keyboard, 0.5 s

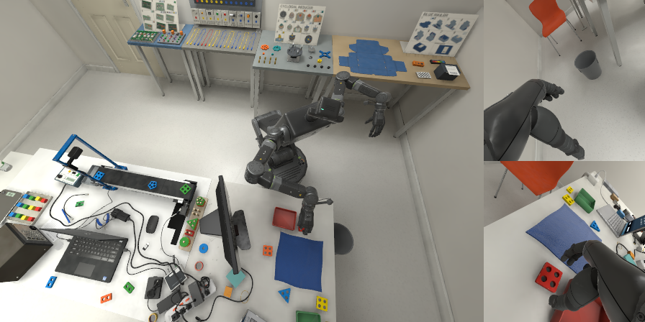R 319 1099 175, 0 100 1, -8 1 -100, 65, tips 15 7 125, 24 87 126, 6 87 125, -10 40 66, -21 39 60. L 873 1091 823, 0 100 0, 3 0 100, 96, tips 15 12 123, 21 -106 124, 4 -106 125, -13 -107 122, -28 -104 102. Base. Camera 1163, -3 88 47, 100 3 0

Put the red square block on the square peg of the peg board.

R> d2 f5 s8 e1
